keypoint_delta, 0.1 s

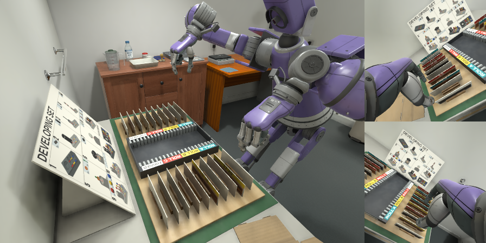R -2 234 777, 0 100 0, -90 0 -44, 29, tips 15 14 125, 15 73 126, 6 44 74, -10 40 66. L 186 322 406, 0 100 0, 90 0 44, 29, tips 15 -14 125, 15 -73 126, 6 -44 74, -10 -40 66. Base. Camera 1348, 0 52 85, 100 0 0

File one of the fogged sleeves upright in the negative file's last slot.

R483541536488500493512501505t500509500i500487500m500500500r500500501 L497508499488501494512501506t500491500i500513500m500500500r500500500 B500500500
